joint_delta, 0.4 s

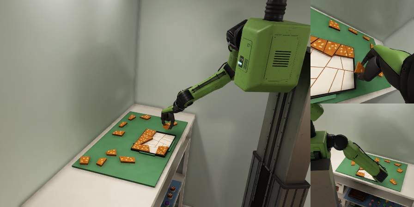R joints -35 48 100 -53 86, 269 -490 916, -3 -3 -100, 58 -81 0, 17, tips 15 24 124, 15 68 125, 6 43 69, -10 41 61. Torso joints 926. Base. Camera 608 973 1618, -16 -92 -36, -99 15 7

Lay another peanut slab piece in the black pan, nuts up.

R571421537321568485t499504499i500496500m500500500r500500500 B500500500
